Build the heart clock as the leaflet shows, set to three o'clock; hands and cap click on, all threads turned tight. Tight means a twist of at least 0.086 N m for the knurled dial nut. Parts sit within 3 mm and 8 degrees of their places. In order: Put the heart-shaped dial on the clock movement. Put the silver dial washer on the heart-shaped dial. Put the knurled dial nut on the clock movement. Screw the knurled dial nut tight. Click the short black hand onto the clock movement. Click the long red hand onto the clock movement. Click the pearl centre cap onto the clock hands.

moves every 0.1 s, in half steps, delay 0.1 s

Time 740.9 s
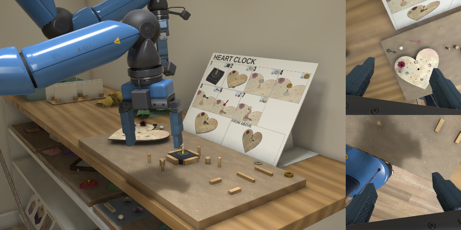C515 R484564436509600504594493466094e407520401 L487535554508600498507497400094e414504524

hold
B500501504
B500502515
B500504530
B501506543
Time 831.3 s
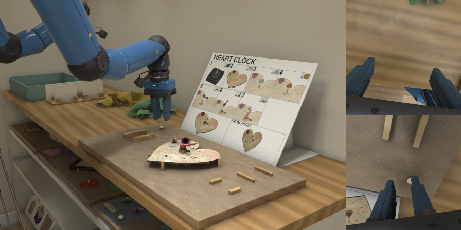C515 R485582551504600504413501550028e444524476 L415551605508600502554497416094e366520543

R495514515496496505500
R498506504499498503500
R499502498
hold
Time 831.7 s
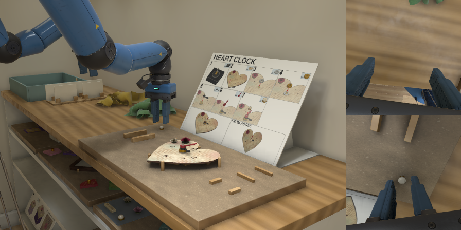C515 R484585554500600500412500547028e447518484 L415551604508600502554497416094e366520543

hold
R502506499
R504514500
R504518500500502500500
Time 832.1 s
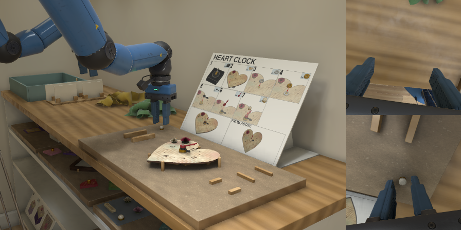C515 R484585554500600500412500547028e447518484 L415551604508600502554497416094e366520543

R502518499
R500514500
R500510500
hold
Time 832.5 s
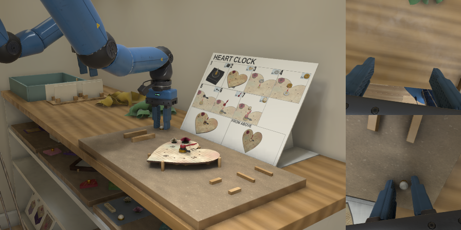C515 R485590554500600500412500548028e448518484 L415551604508600502554497416094e366520543

R500502500
R500502500500500500472
hold
hold
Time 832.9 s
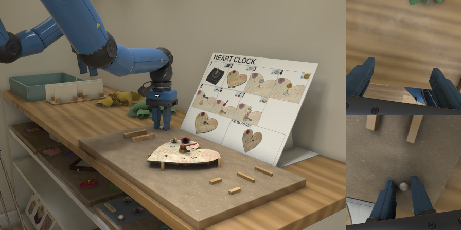C515 R485590554500600500412500548028e448517485 L415551604508600502554497416094e366520543

hold
hold
hold
hold
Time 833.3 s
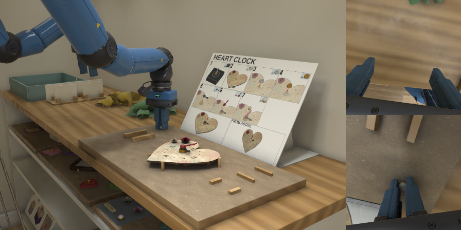C515 R485590554500600500412500548013e448517485 L415551604508600502554497416094e366520543

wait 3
R500488496502500499500
R501476490505502497500
R506462471509506492500
R509452453513510487500
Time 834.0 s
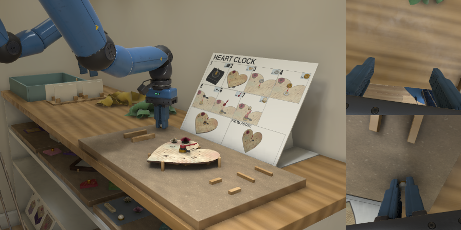C515 R485588553501600502412500548013e447519482 L415551604508600502554497416094e366520543

R514450434519514484500
R521452413525518483500
R522460399526522485500
R524474391523524489500
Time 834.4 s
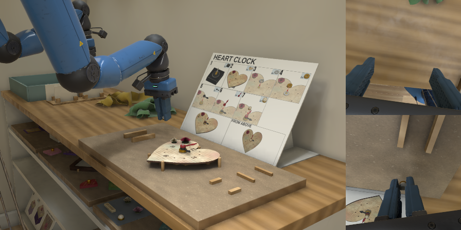C515 R488577539513598516418502557013e438531463 L415551604508600502554497416094e366520543

R525488385515524494500
R527498384505524504500
R528504386495524512500
R528508386484526521500
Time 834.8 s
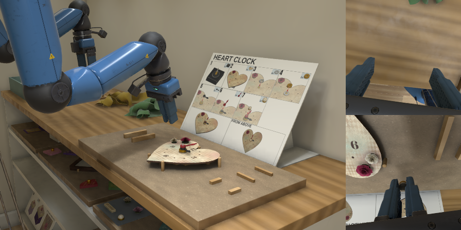C515 R493573514520595525429497571013e428536443 L415551604508600502554497416094e366520543

R524510391478524525500
R521510406475520524500
R518510424477516520500
R513512451483512515500
